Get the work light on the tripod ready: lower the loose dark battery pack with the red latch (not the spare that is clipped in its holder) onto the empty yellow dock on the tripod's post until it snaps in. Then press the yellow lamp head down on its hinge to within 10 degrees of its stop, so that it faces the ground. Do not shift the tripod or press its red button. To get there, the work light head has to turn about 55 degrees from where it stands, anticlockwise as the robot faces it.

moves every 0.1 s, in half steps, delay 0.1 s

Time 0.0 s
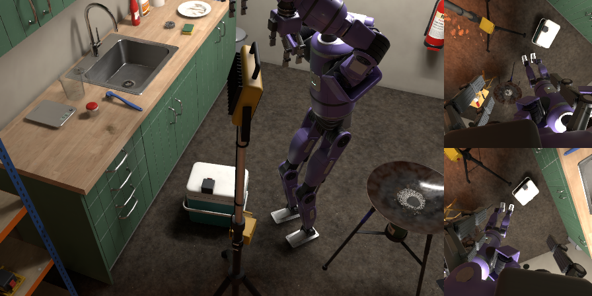C545 R510717676500600500459500591128e549692742 L555717588500600500459500591128e626697565

hold
R498506499e487510500 L498506499
R493518498501500498500e461534502 L493518498501500498500e491514492
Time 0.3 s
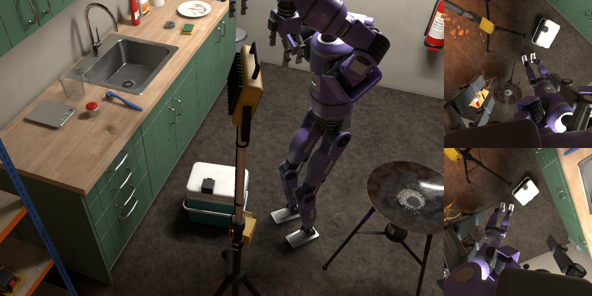C545 R510717676500600500459500591128e548693742 L555718588500600500459500591128e625697565

R489532497e446552502 L490530495e486526490
R489538497e457554503 L490538495e488536487
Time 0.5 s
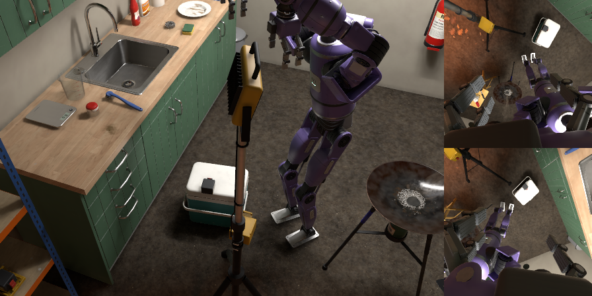C545 R509721676501600501459500591128e543698742 L554721588501600501459500591128e624699564

R483558493503500495500e459558496 L483558493503500495500e476550482
R468588485505500488500e449564484 L466586485505500488500e453562477
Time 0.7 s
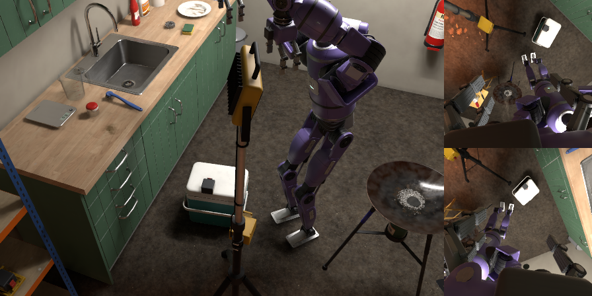C545 R507728675502600501459500591128e538705742 L552728587503600501459500591128e622705562

R454608480506500486500e443570478 L454604480506500486500e442570474
R452604479506500486500e447572478 L452602481506500486500e447570476
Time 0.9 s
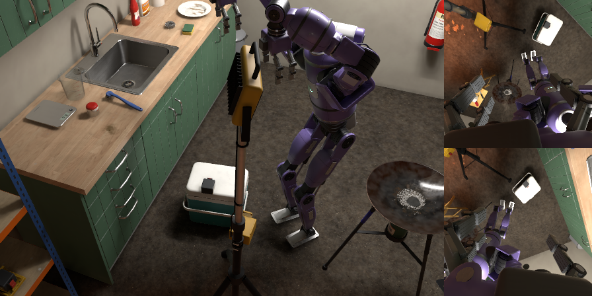C545 R502740673508600504459500591128e532713739 L547740585508600504459500591128e615713559

R464588484505500488500e454568480 L462586484505500488500e457564482
R478572490503500491500e464560486 L476570491504500493500e464560486
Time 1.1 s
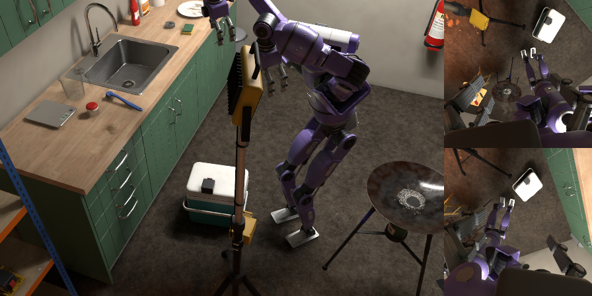C545 R497750670513599506459500591128e526720737 L542750582513599506459500591128e610720557

R483570493502500493500e469558488 L484568495502500493500e469558487
R483570493502500493500e471558488 L485568492502500493500e471558488
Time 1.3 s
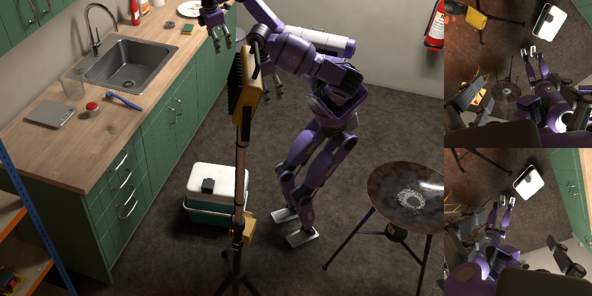C545 R496758670516599507459500591128e523727735 L541757582516599507459500591128e606726555

R479574492504500493500e471560488 L478572490504500493500e473560487
R479574492504500493500e474560489 L478572490504500493500e473558487
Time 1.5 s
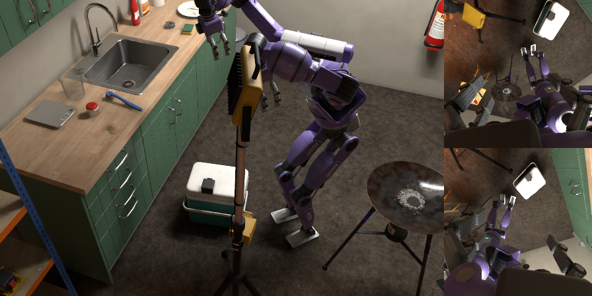C545 R494766669518598508459500591128e520733734 L538765581519598508459500591128e603733554

R483572493502500493500e476558491 L483570493504500493500e476556489
R488566493502500493500e479556492 L488566495503500495500e478556490
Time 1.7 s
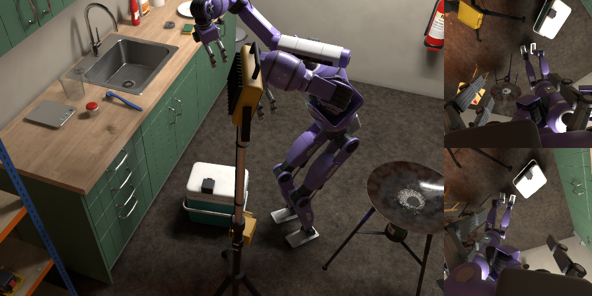C545 R491774668521597509459500591128e517740733 L536773580522597510459500591128e601739552

R488562495503500495500e481554491 L488562495503500495500e481554491
R488560495503500495500e481552493 L488558495503500495500e481552493
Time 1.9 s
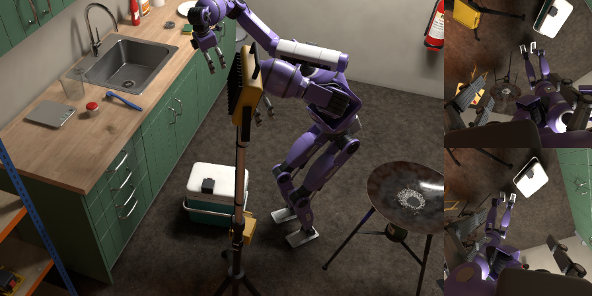C545 R490781667523597510459500591128e515746732 L535780579523597511459500591128e598745551

R488558495e484550495 L488556495501500496500e483548493
R490556495501500496500e484548495 L488556495501500496500e484548495
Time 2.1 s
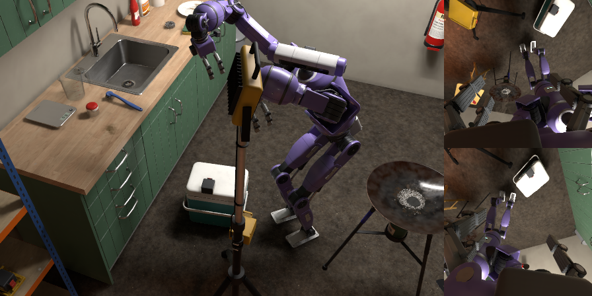C545 R489788667525596511459500591128e513751731 L534786579525596511459500591128e597751550

R493552496501500496500e485548492 L491552497503500495500e484546495
R491554497503500495500e485548492 L491554497e486548494
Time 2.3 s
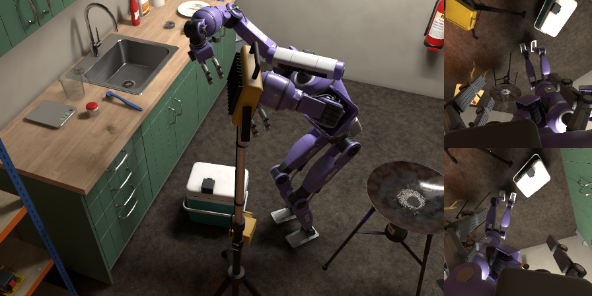C545 R488794666527596511459500591128e511757730 L533792578527596512459500591128e595756550

R491556497e486548494 L490554495501500498500e488548493
R491548497501500498500e488544493 L493548496501500496500e486546496
